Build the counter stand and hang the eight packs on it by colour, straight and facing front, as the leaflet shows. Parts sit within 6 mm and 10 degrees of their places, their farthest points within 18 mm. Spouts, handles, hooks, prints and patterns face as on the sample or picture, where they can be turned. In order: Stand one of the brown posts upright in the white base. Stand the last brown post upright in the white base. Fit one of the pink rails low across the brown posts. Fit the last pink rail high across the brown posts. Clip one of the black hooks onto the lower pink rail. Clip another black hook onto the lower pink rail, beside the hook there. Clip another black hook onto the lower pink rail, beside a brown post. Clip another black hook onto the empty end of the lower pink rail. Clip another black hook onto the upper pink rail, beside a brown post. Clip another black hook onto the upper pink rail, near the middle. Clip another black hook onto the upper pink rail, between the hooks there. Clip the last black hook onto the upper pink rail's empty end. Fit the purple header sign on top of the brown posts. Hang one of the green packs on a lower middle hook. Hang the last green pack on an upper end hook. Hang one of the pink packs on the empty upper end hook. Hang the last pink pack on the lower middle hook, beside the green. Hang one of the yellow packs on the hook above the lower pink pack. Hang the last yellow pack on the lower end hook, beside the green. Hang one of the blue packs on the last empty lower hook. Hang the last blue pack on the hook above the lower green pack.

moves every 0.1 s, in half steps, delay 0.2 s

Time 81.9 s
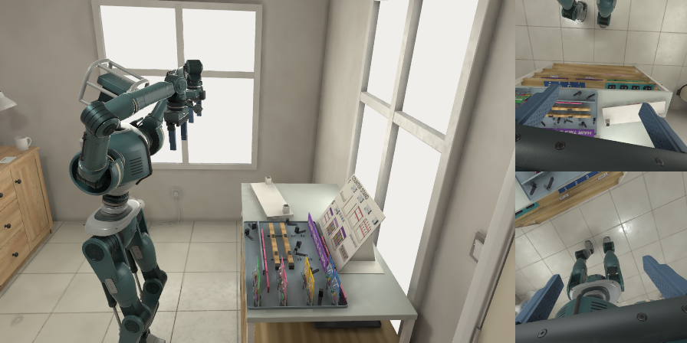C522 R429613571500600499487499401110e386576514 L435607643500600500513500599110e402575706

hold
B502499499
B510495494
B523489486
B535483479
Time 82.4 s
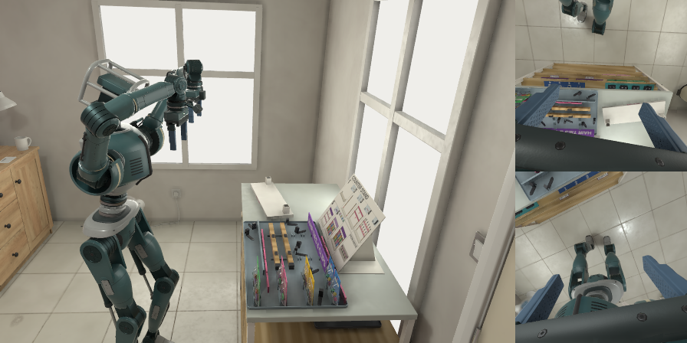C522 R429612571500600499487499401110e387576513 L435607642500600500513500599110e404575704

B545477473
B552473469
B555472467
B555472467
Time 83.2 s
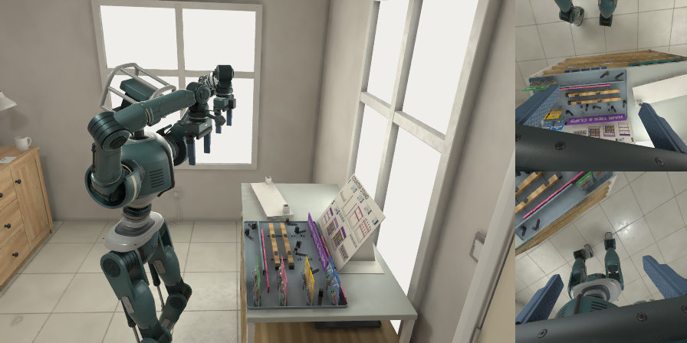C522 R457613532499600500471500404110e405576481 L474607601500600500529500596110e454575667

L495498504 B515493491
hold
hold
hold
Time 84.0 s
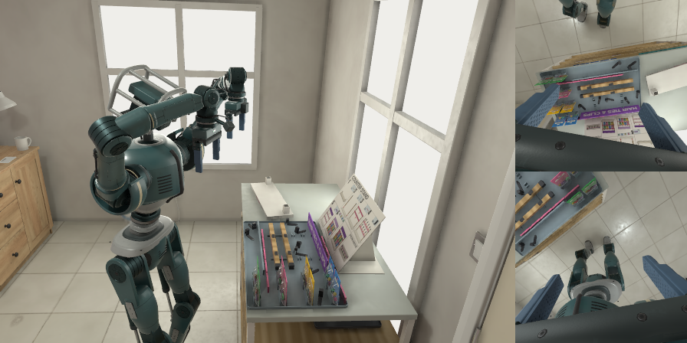C522 R462612522499600500467499406110e408576474 L483607590500600500533500595110e463575659

hold
hold
R499500494 L504510501502496501460
R497500491 L509524501503492499460
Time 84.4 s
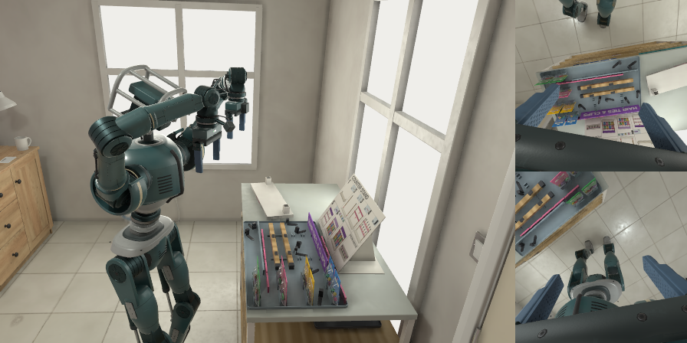C522 R462612522499600500467499406110e408576474 L483607590500600500533500595110e463575659

R493500481 L516546501506484499460
R491500473 L524564504508478498460
R489500466 L531582504511470498460e530520498
R486500462 L534592503513466499461
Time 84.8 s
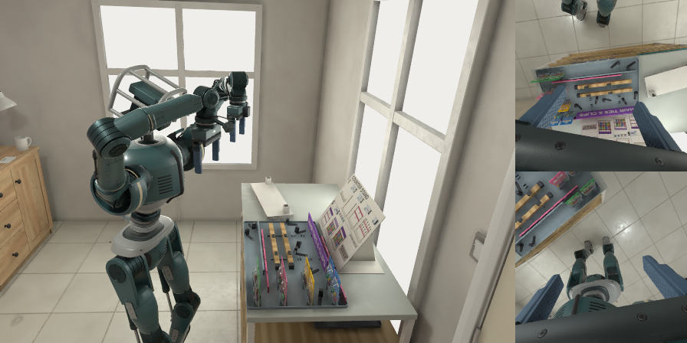C522 R461612519500600500467499406110e406577472 L485614591500600503525497597084e465577659

R486500460 L534596503513466499500
R487500458e475512479 L533594505514466497500
R485500457 L533592505513464494500
R486498460 L533590505513466494500e539524478
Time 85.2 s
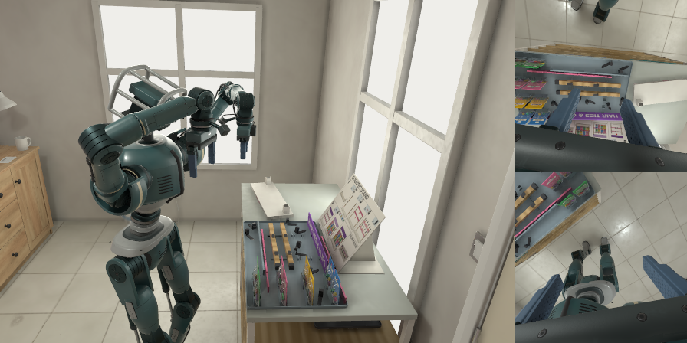C522 R459612511500600500467500406110e402580467 L492634591499599513501487599048e472581656

R486500460 L533590505513466494500
R488500461 L534588503513466492500e542530473
R486500460 L533586505514466490500e543534471
R486500460 L531586504514466490500e545542472
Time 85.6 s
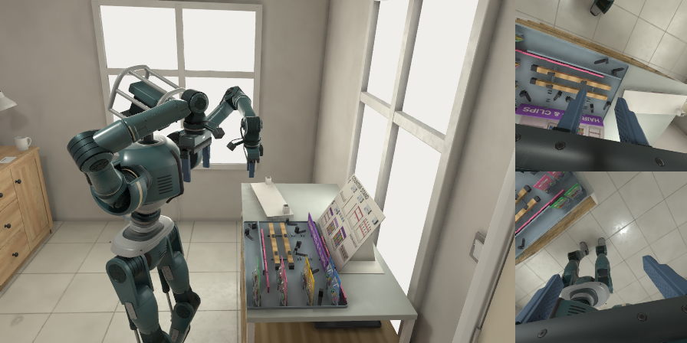C522 R456612502499600500467500406110e397584462 L499653593499597523475478594040e481586650

R486500460 L531584504512466489500e543546471
R488500461 L531580504512468489500e540548471
R486500460 L528576504512468489500e539550470
R486500460 L528576504513468487500e537556469
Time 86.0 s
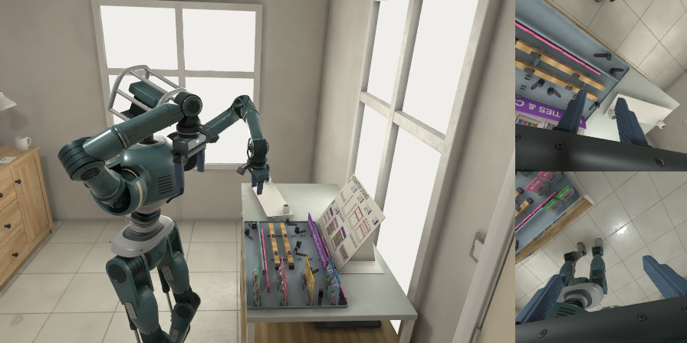C522 R453612493499600500467500406110e393588458 L505672594499595532451471582040e490596644

R486500460 L527574503513468487500e533556469
R487500458498500499500 L527574503513468487500e527552465
R486498460e477510492 L527570503513468484500e525554469
R486498460e471502497 L527568503514468483500e523556469
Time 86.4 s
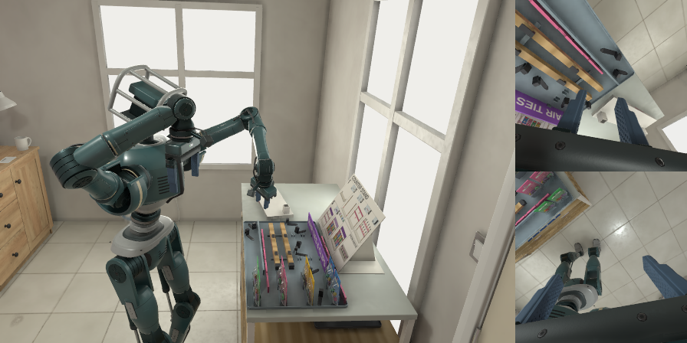C522 R450613485500600500467500406110e389592455 L511688595498591542430469565040e497607637

R486500460e470498502 L524566504514470483500
R486500460e470500502 L524564504514470483500e516552465
R488500463e476498501 L523560501512470482500e511558472
R489500469e480498501 L521556502512470482500
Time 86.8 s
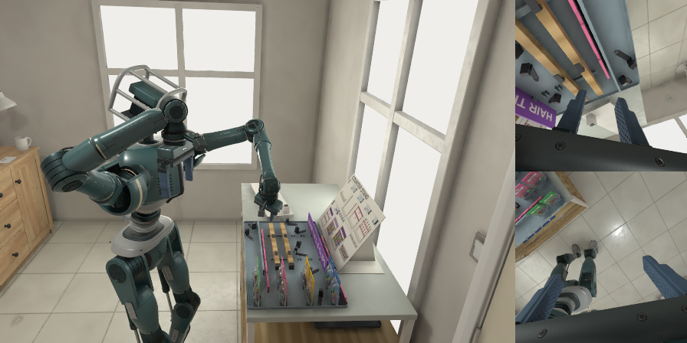C522 R447612476500600500467500406110e383592455 L517703595498586551414473543040e501619629

R493500478e486500503 L519552503513472480500
R495500485e492500502 L518548502513472480500
L517544504514472478500e503550471
L515538503514474478500e503554478
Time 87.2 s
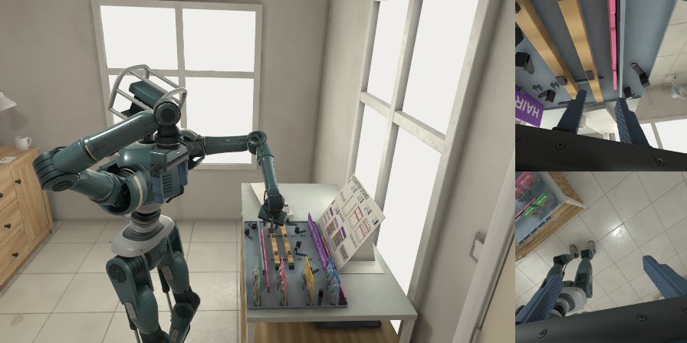C522 R445612470500600500467500406110e380592455 L521714596498581559404483521040e503629622

L512534503512476482500e498544477
L509526501511480483500
L506516502506486487500
L503510502503492492500
